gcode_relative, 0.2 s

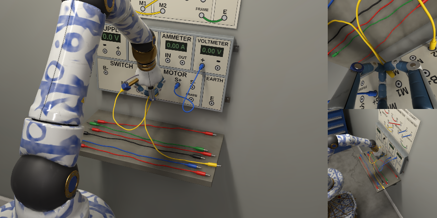R 646 7 979, 41 0 -91, 81 46 37, 0, tips 0 -1 133, 9 6 133, -10 6 132. Base. Camera -290 -312 1456, 85 25 -47, 30 -95 5

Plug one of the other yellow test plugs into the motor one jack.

G91 G1 X5.3 Y-0.6 Z6.5 A-0.4 B0.1 C1.5 S0.0
